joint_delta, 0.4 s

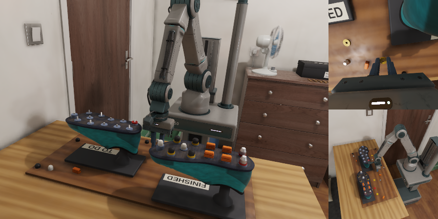R joints 15 26 6 129 -6 25 -4, 437 -68 869, 1 0 -100, -1 -100 0, 19. Torso joints 517. Base. Camera 1203 183 1334, -89 -27 -36, -31 95 6

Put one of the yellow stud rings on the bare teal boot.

R593394516444540648397481 B500500500
